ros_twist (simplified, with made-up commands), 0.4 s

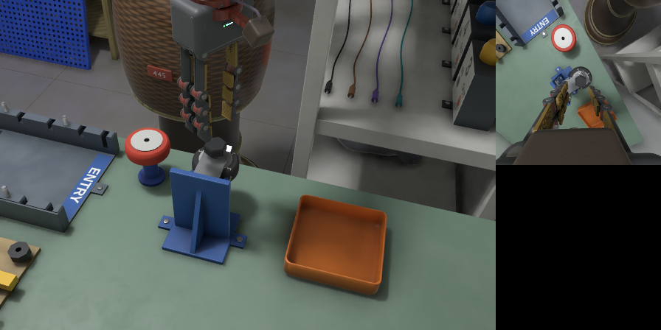R 516 268 197, 1 0 -100, -90 43 0, 44. Camera 1018 484 646, -67 -22 -71, -34 94 4

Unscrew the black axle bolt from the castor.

twist: {linear: {x: -0.003, y: -0.001, z: -0.005}, angular: {x: -0.01, y: -0.01, z: -0.01}}
gripper: {position: 0.044}
